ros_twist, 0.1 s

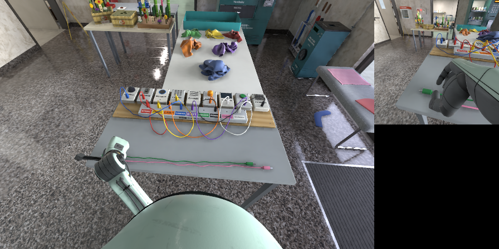R 423 402 26, 4 54 -84, 100 -8 0, 9, tips 22 36 129, 23 76 131, 8 52 89, -13 48 80. Base. Camera 106 8 678, 63 7 -77, 11 -99 0

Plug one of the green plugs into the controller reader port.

twist: {linear: {x: 0.003, y: 0.061, z: -0.032}, angular: {x: 0.00, y: 0.00, z: 0.00}}
gripper: {position: 0.009}
thumb: {thumb_x: 0.000, thumb_y: 0.000, thumb_z: 0.000}
index: {index_x: 0.000, index_y: 0.000, index_z: 0.000}
middle: {middle_x: 0.000, middle_y: 0.000, middle_z: 0.000}
ring: {ring_x: 0.000, ring_y: 0.000, ring_z: 0.000}
cmd_vel: {linear: {x: 0.000, y: 0.000}, angular: {z: 0.00}}
